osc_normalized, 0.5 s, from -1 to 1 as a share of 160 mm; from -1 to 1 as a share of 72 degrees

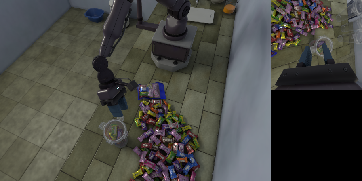R 526 -68 217, 41 46 -79, 89 -1 46, 34. Camera 713 110 734, -47 -25 -85, -38 92 -7

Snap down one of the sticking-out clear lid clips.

[0.018, 0.015, -0.024, -0.007, -0.007, 0.020, 0.28]
